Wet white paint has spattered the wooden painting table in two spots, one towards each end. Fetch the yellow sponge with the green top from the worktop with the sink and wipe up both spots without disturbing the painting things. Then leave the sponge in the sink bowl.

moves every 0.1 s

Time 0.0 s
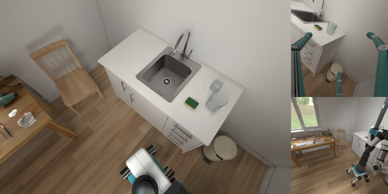C563 R614694211529529591595507468175t500404700i583548700m417548700e525731151

R500499501
R502499508499500501500t500506500i495497500m505497500
R507499520497500503500t500512500i490494500m510494500
R514499537494500505500t500512500i490494500m510494500
R522499552492500508500t500511500i491495500m509495500
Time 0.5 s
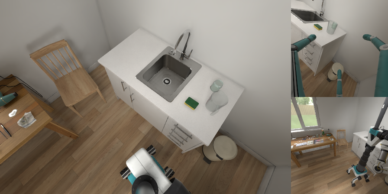C563 R617695217527534590594509468154t500417700i572542700m428542700e529730149

R527499563490500510500t500511500i490495500m510495500
R529499569490500511500t500511500i490495500m510495500
R528500571489501510500t500511500i491495500m509495500
R526500572489501510500t500511500i491494500m509494500
R522501574489501510500t500511500i491494500m509494500
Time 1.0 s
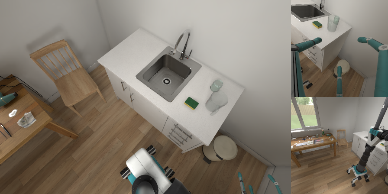C563 R627696243521550584592518466119t500435700i557533700m443533700e557720140

R517502575490501510500t500511500i491494500m510494500
R510503577490501510500t500501500i499499500m501499500
R502504577491500509500t500509500i488493500m512493500
R496505568492500508500t500503500i498499500m502499500
R493505554493501507500i496498500m503498500
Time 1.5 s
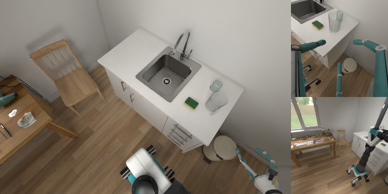C563 R629699271513563577589526464095t500446700i547527700m453527700e593694139

R492504540495501505500t500499500
R492503533496501505500e532474520
R492503532496501505500e528504533
R488504539495500506500e529534555
R482505548494500507500e530546572
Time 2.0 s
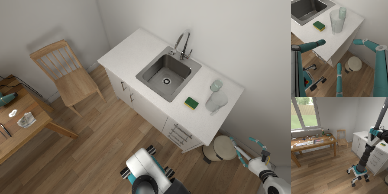C563 R627701283510568572587529460096t500445700i547527700m452527700e609685150

R475507557493500507500e532536581
R469508563492500507500e531524585
R466509565491500507500
R464510566492500508500
R463511565492500508500
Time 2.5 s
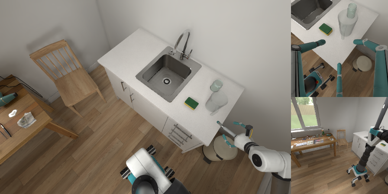C563 R616706306502576565584535457096t500445700i547527700m452527700e621697185

R463511565492500508500
R462511565492500507500
R463511565492500507500e495505580
R463512565492500508500
R463512565492500508500
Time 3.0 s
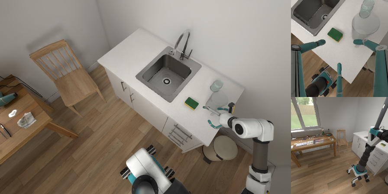C563 R600712334491583555579539453096t500445700i547527700m452527700e622700218

R463512565492500508500
R463513565492500508500
R464514565491500509500e475494569
R466516566490501511500
R469521565489501511500
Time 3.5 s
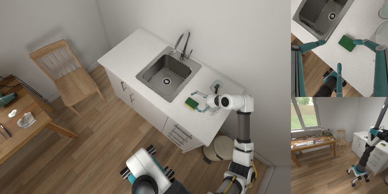C563 R586718358480588543573543447096t500445700i547527700m452527700e614697247

R472528563491501510500
R481537552492500508500
R495546536493500508500
R506547520493500508500
R512540508494501507500
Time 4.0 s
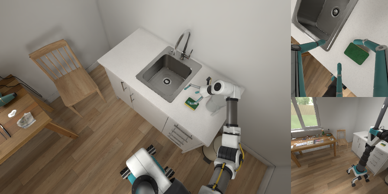C563 R582734374468589532568545442096t500445700i547527700m452527700e603694264

R510528502
hold
R501506500
hold
hold
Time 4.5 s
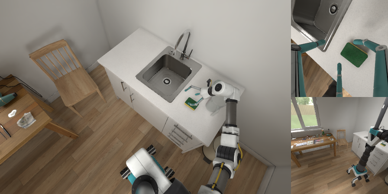C563 R584739374466589531566546441096t500445700i547527700m452527700e602695265

hold
hold
hold
R497498500
hold
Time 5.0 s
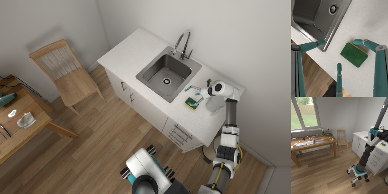C563 R584739374466589531566546440096t500445700i547527700m452527700e602695265

hold
R497498500
hold
hold
hold
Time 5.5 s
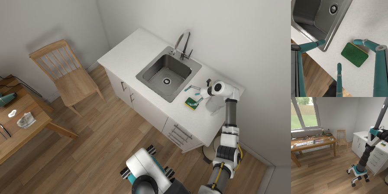C563 R584739374466589531566546440096t500445700i547527700m452527700e602695265

R500508498
R503517495e497510496
R505528492
R507533490
R507534490
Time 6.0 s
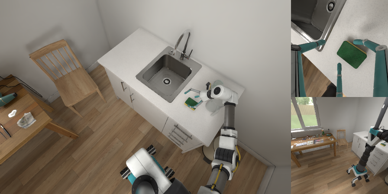C563 R585748372466589531566546441096t500445700i547527700m452527700e601699263

R507533491
R505526493499500500500
R503520495
R501511497
hold
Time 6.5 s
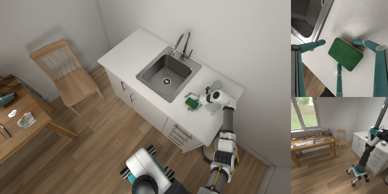C563 R588757370466589530566545440096t500445700i547527700m452527700e601703260

hold
Rt500502500i498499500m502499500
Rt500505500i496498500m504498500
hold
Rt500505500i496498500m504498500
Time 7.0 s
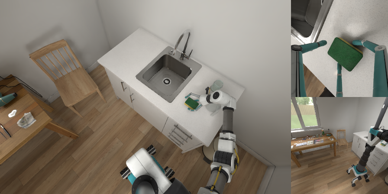C563 R588757369466589530566545440088t500450700i544525700m456525700e601703260

Rt500505500i496498500m504498500
Rt500505500i496498500m504498500
Rt500505500i496497500m504498500
Rt500505500i496497500m504498500
Rt500505500i496497500m505497500
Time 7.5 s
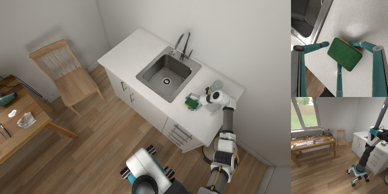C563 R588757369466589530566545440075t500457700i538522700m461522700e601703260

Rt500505500i495498500m505497500
Rt500505500i495498500
Rt500506500i495498500m505498500
Rt500506499i495498499m505498499
Rt500506499i494498499m505498499
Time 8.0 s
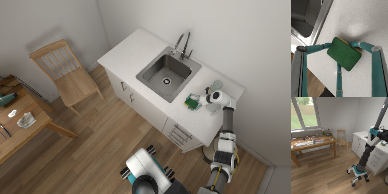C563 R588757370466589530566545440063t500467699i535519700m465519700e601703260

Rt500505500m505498500
Rt500504501i495498500m505498500
Rt500504500
Rt500506500i495498500m506498500
Rt500506499i495497499m506498499
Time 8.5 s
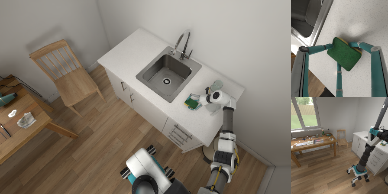C563 R588757370466589530566545440058t500471700i533519700m466519700e601703260

Rt500506499
Rt500506499i494497499m506497499
hold
Rt500505500
Rt500505500
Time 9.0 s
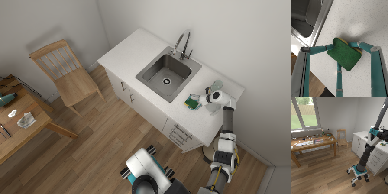C563 R588757370466589530566545440053t500475700i533518700m468518700e601703260

Rt500506500i499500500
Rt500507499
Rt500502499
Ri498500499
Ri498500499
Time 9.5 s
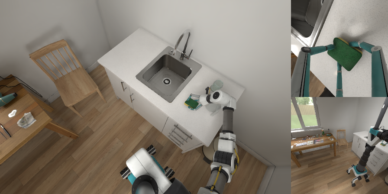C563 R588757370466589530566545440054t500476700i535519700m468518700e601703260

Rt500504499i496498499m504498499
Rt500508498i490495498m509495498
hold
hold
hold
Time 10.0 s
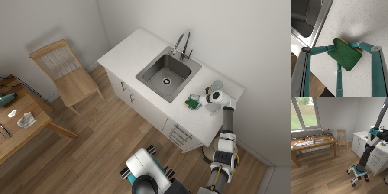C563 R588757370466589530566545440049t500479699i532518699m470517699e601703260

R494488499t500506499
R490476497
R483459496
R480447493t500505499i493496499m508496499e506491501
R481440486
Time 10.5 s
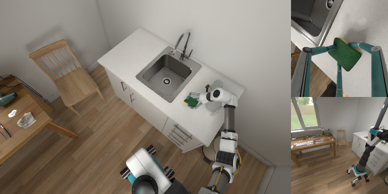C563 R584748368466589530566545440047t500481699i532518699m470517699e602701259

R485441477500501500500
R494452465500505500500t500505499i492496499
R503465456501510501500m508496498
R512479448501516501500
R519488444501520502500t500504499e519521443
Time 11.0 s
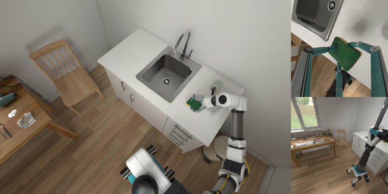C563 R583730355469589534560546435043t500483699i530516699m472516699e609702249

R523495440501521502500e516522437
R525500438501520501500i492497499e514520434
R527502437501519501500e512517431
R528503437501519501500e509514429
R528503437501519501500
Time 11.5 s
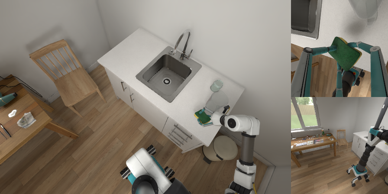C563 R595729330480587545537549421042t500484699i530517699m472515699e615710223

R528503437501519501500
R527503438501519501500
R527503439501519501500
R524502444501517501500e495498432
R521502451500515500500e493496440
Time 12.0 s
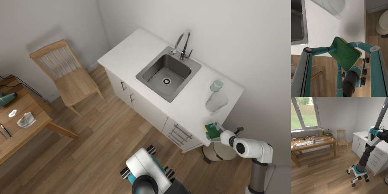C563 R606731307491586550515551415042t500484699i530517699m472515699e615711195

R515501462500511500500
R511501474500508500500
R506500485500505500500
hold
hold
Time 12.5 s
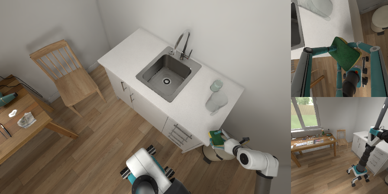C563 R611731298496586551507552415042t500484699i530517699m472515699e612710183

hold
hold
B500503503
R498499500 B502511514
B503522528
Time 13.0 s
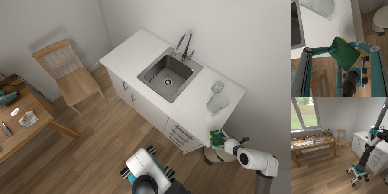C562 R610731300496585552507552415042t500484699i530517699m472515699e611710184

B504534543
B504545556
B505554566
B506559573
B506560577
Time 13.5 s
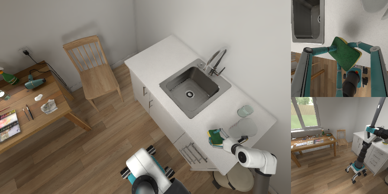C563 R609731301496586551507551415042t500484699i530517699m472515699e611710181

B505560577
B505557573
B505552566
B504544557
B503535545
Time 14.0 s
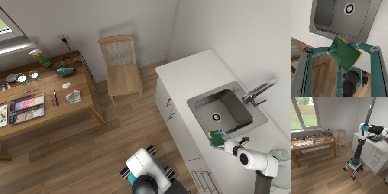C563 R611731297496586551507551414042t500484699i530517699m472515699e613710176

B503523531
B502511515
B501505507
B501507509
B503514518
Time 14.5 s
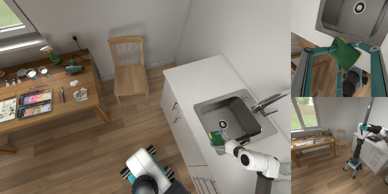C563 R611731298496585552507552415042t500484699i530517699m472515699e612710181

B504521527
B506528536
B507534544
B507539552
B508543559
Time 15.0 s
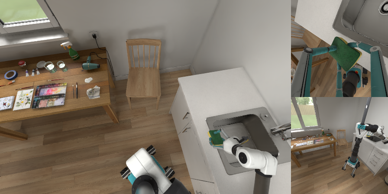C563 R609731300496586551507552415042t500484699i530517699m472515699e611710181

B509548565
B509552571
B509555576
B509558580
B510561583
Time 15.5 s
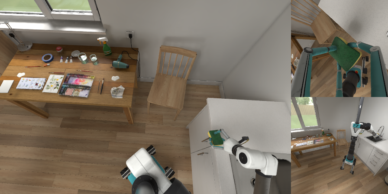C563 R609731299496586551507551415042t500484699i530517699m472515699e611710185

B510564586
B510565587
B510565588
B510564587
B510563586
